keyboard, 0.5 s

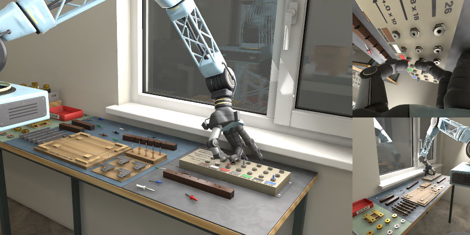R 182 460 1114, 8 85 -52, 79 27 55, 15, tips 0 -20 158, 30 122 159, 0 18 160, -30 125 157. Camera 509, 1 27 96, 100 -2 0

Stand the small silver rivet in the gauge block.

> a23 r7 w15 index 0 -1 2
